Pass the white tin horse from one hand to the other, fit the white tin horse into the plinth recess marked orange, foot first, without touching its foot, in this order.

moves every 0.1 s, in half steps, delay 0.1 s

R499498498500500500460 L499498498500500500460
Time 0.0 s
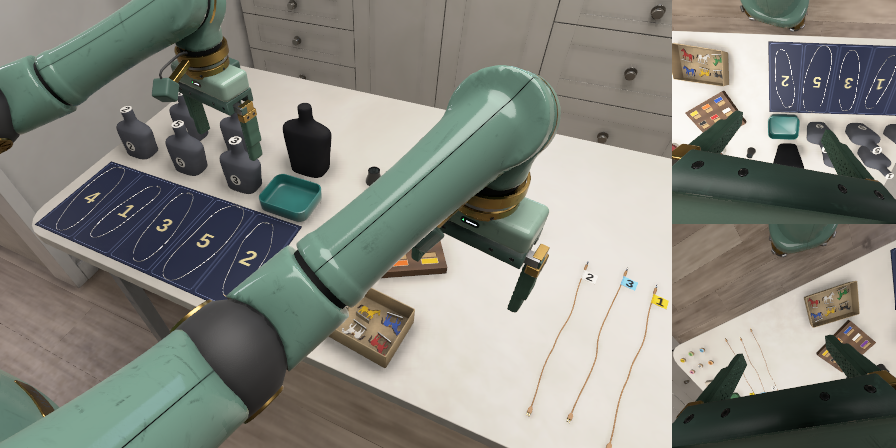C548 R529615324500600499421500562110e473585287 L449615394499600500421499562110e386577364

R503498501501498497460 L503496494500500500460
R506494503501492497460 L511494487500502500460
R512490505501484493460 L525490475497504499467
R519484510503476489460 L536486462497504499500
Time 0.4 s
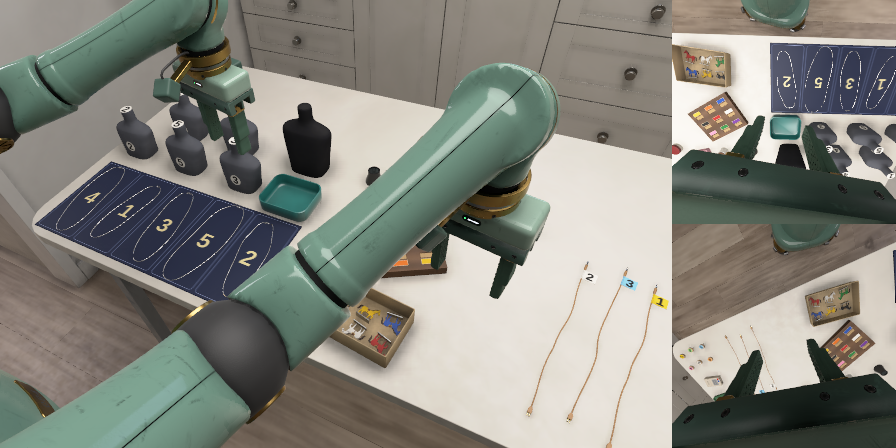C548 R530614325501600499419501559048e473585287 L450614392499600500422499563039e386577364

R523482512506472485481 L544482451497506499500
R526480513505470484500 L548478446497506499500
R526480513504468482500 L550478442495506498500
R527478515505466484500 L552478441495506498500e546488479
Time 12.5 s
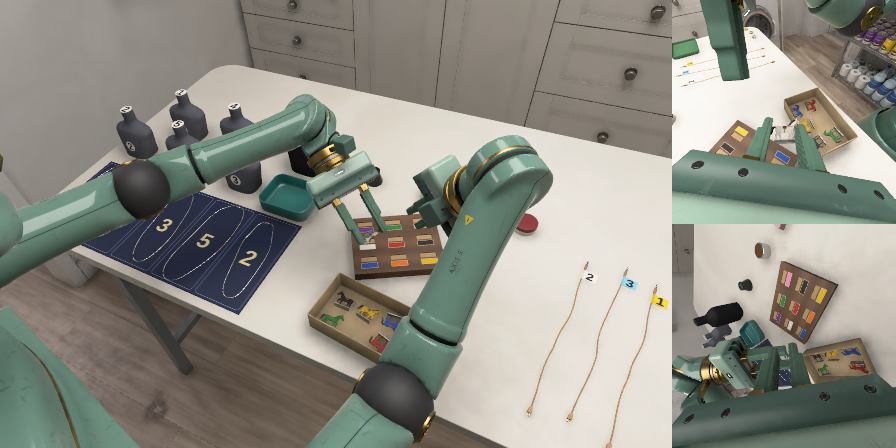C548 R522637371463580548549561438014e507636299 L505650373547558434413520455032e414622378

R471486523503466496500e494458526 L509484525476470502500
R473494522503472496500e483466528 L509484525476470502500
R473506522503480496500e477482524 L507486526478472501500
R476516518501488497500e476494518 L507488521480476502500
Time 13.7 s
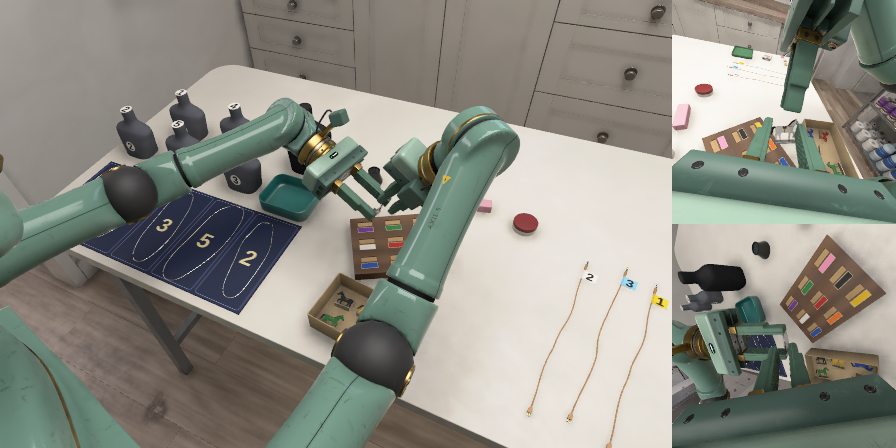C548 R512639380452580536568560457014e502627307 L508645382570540441436498423032e407627381

hold
R499498498
L498498496
R498498496
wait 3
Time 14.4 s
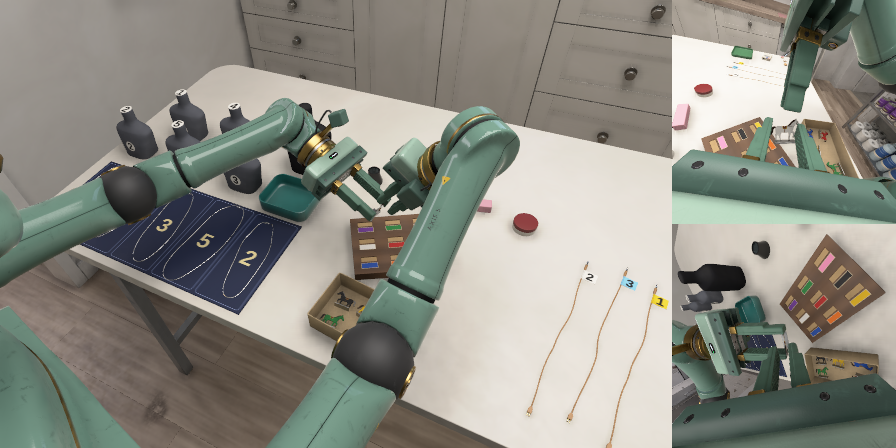C548 R512639380453580536568559457014e502628306 L508645382570540441436498423032e406627381

R498502501
R497506504
R494512506
R490516508
R488516507
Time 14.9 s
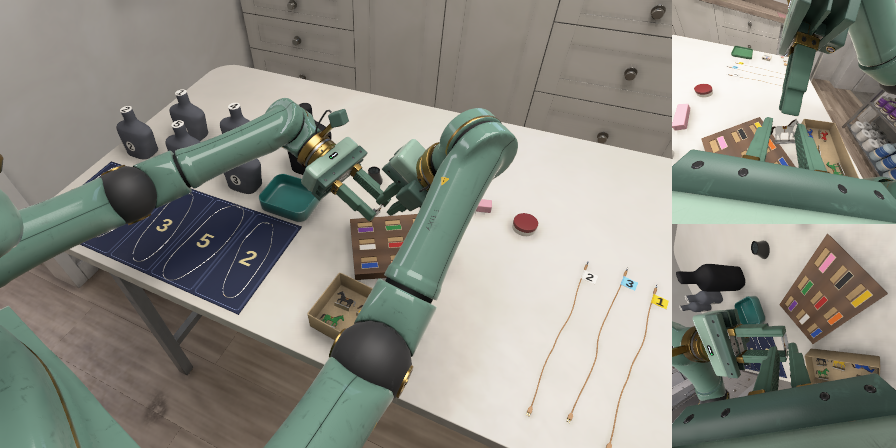C548 R511640380453580536568560457014e501628307 L508645382570540441436498423032e406627381

R489516506
R493512504
R495508503
hold
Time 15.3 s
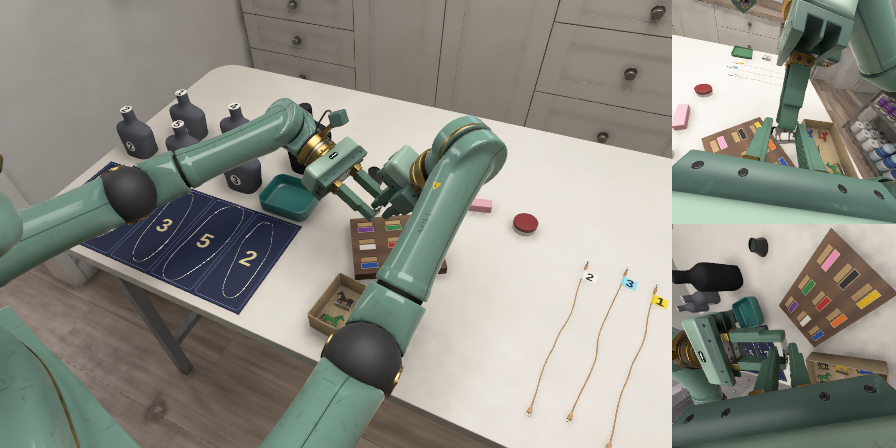C548 R509644382452580536567560456014e498629308 L508645382570540441436498423032e406627381

hold
hold
R499498498500500500486
hold
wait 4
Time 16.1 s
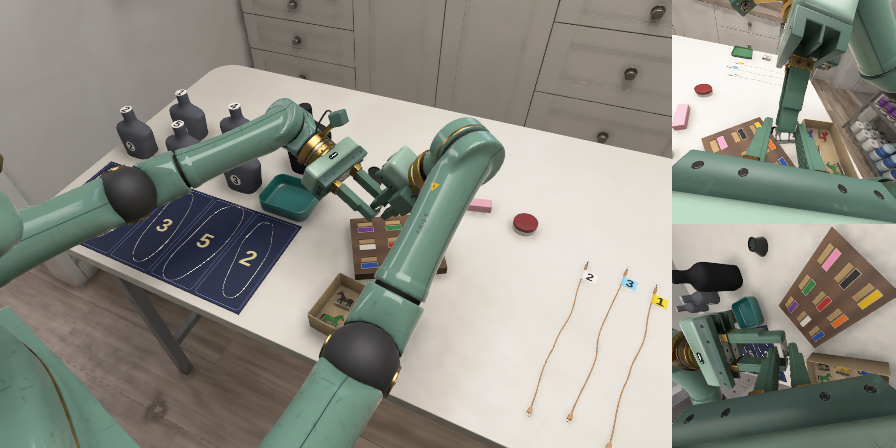C548 R509644382452580536568560456014e498630308 L508645382570540441436498423032e406627381

hold
hold
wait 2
L499498498500500500514
hold
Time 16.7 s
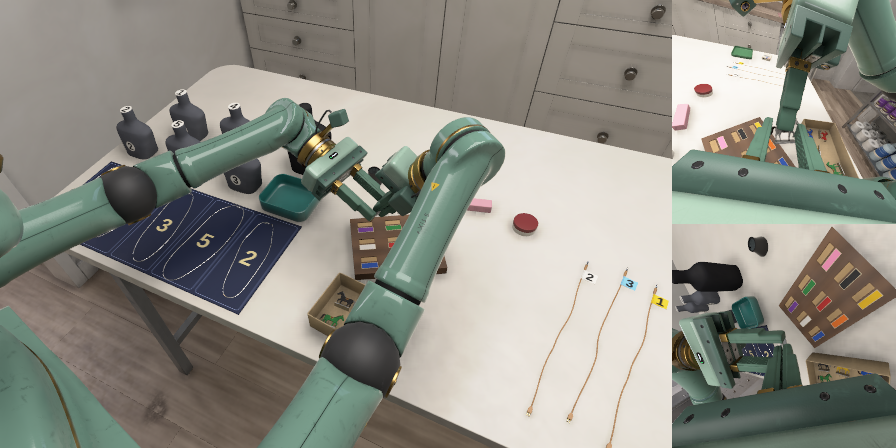C548 R509644382452580536568560456001e498630308 L508645382570540441436498423032e406627381

hold
hold
L496496502
L493494504
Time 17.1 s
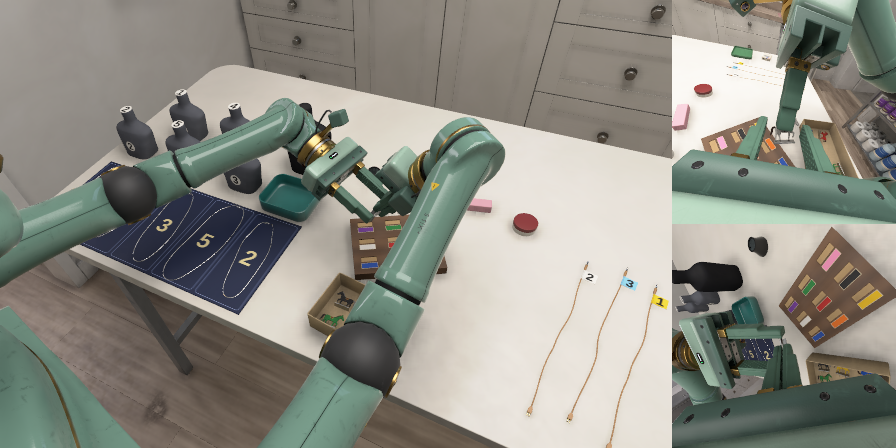C548 R509644382453580536568560456001e498630308 L508645382570540441436498424046e406627381

L487492509
L481488515
L476484518
L474484519
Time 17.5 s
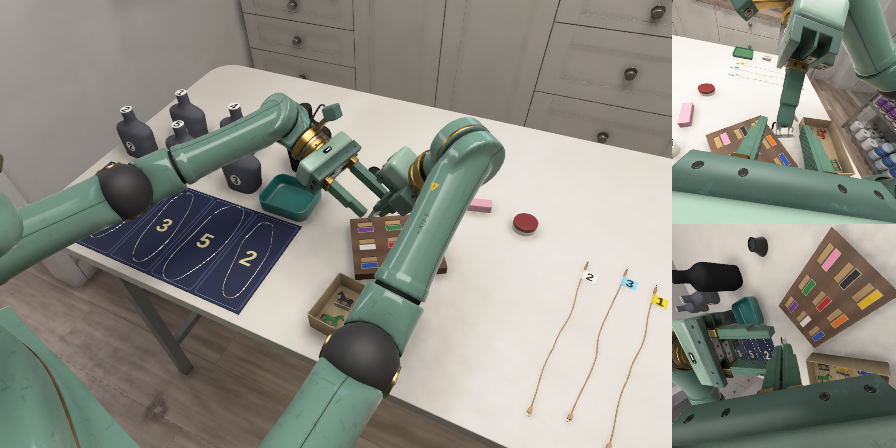C548 R509644382452580536568560456001e498630308 L505643385570540441436498423046e404627382

L477486517
L484490513
L490494508
hold
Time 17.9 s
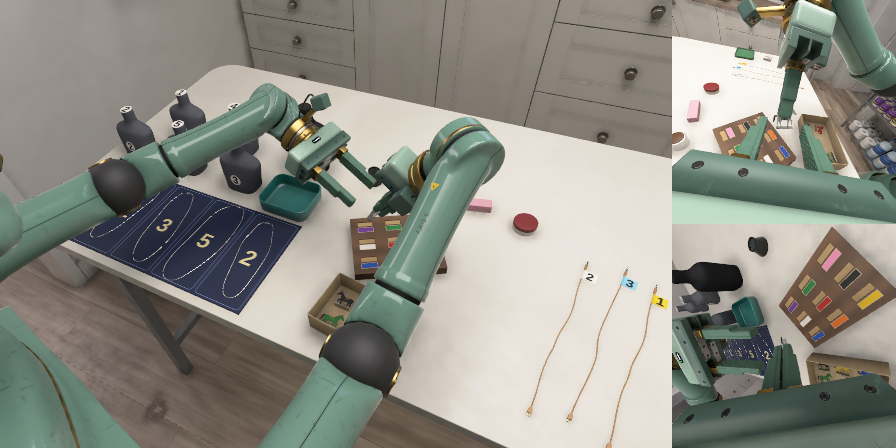C548 R509644382453580536568560456001e498630308 L501641388570540441436498423046e401626384

hold
hold
R500500500496504497500 L487492493
R502504499494510497500 L472486490
R504508498491518491500 L452476488
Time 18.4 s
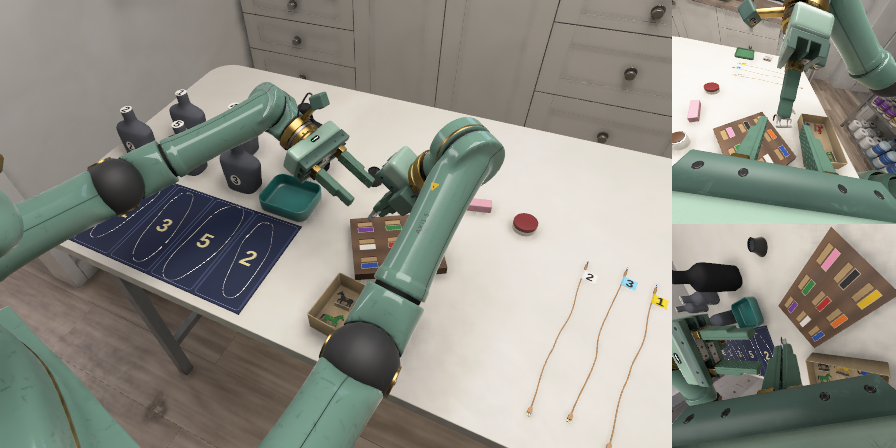C548 R509644382453581536567559455001e498630308 L500640388570540441436498424046e400626385

R505512497489526488500 L436468483
R508516498485530485500 L424460478
R508518498482532485500 L417460475
R508516498482532485500 L421460477
